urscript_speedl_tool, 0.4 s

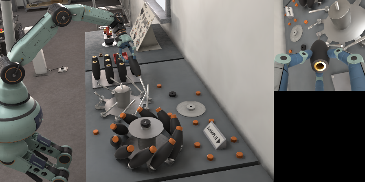R -78 702 1550, 32 71 -62, -55 67 49, 37, tips 0 -25 146, 23 13 146, -24 14 146. Base. Camera 895, -4 51 86, 100 7 0

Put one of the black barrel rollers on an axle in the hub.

speedl(in_tool([-0.003, -0.008, 0.028, 0.01, 0.03, 0.01]), a=5)
rq_move(216)
set_thumb([0.000, 0.000, 0.000])
set_index([0.000, 0.000, 0.000])
set_middle([0.000, 0.000, 0.000])
set_base([0.000, 0.000, 0.000])
